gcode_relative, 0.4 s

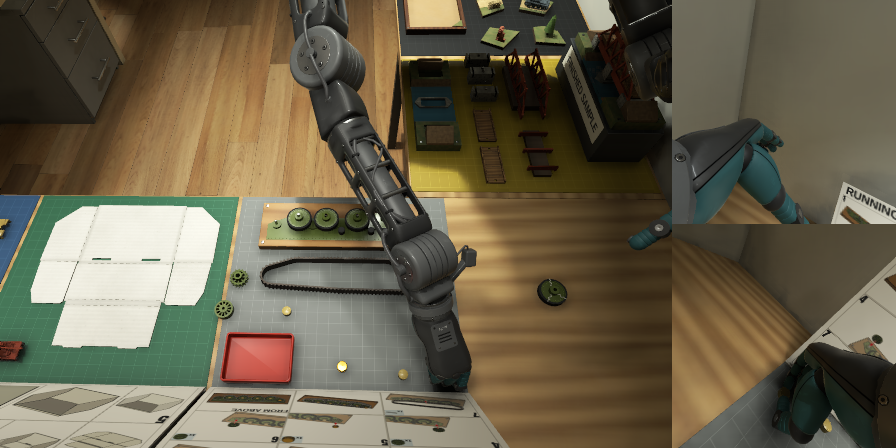R 747 -10 -5, 5 0 -100, 94 34 5, 3, tips 18 33 106, 18 59 107, 6 44 71, -10 40 63. L 751 164 371, 59 -51 -63, -73 -67 -15, 96, tips 15 12 123, 21 -106 124, 4 -106 125, -13 -107 122. Base. Camera 926 -165 748, -52 -3 -86, -2 100 -2

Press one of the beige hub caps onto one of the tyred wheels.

T1 G91 G1 X0.0 Y0.0 Z2.5 A0.0 B0.0 C0.0 S0.0
T1 M100 (thumb) -0.9 0.8 -0.8
T1 M100 (index) -0.1 -1.2 -0.8
T1 M100 (middle) 0.1 0.1 -5.1
T1 M100 (ring) 0.0 1.0 -4.0
